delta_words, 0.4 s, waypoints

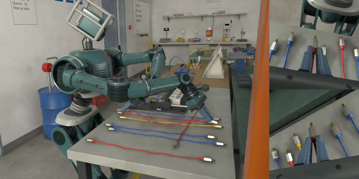R 318 399 952, 56 80 -21, -54 15 -83, 11. L -65 393 1107, -69 67 26, 38 4 92, 10. Base. Camera 469, -1 26 97, 100 3 0

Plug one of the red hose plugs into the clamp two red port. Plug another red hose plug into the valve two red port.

R up 51 away 18 tipaway 21 cw 17 tipleft 6 close 11 L right 61 up 57 away 46 tipnear 10 cw 3 tipright 19 close 10 B500500500
